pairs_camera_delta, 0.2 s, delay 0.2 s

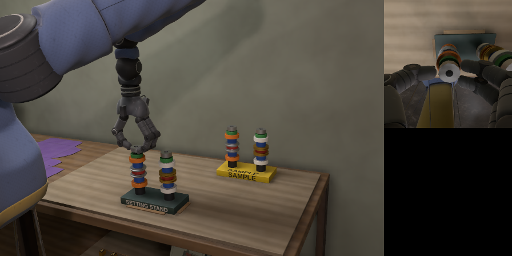R -179 69 1277, 4 96 28, 85 11 -51, 36, tips 0 -30 159, 15 29 161, -15 28 161. Base. Camera 612, -5 -96 -29

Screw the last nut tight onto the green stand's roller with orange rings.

position x=+0 y=+0 z=-1 rotation rx=-1.8 ry=-39.6 rz=-11.8 grip=-8 thumb thumb_x=+0 thumb_y=+6 thumb_z=+0 index index_x=+0 index_y=-5 index_z=+0 middle middle_x=+0 middle_y=-5 middle_z=+0
